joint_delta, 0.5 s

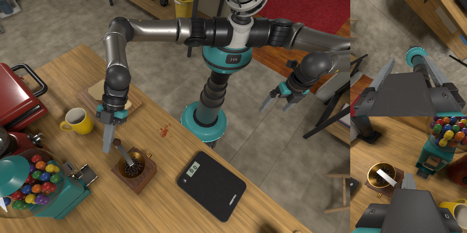R joints -31 100 41 96 73 -61 37, 489 -493 173, 66 -25 -71, -34 -94 1, 0. L joints 110 41 -85 112 111 -100 74, 344 102 160, 0 0 -100, 0 -100 0, 80. Torso joints 204. Camera 701 -304 746, -49 5 -87, 4 100 3

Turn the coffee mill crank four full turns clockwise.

R536533492731436395747501 L500500500500499500500500
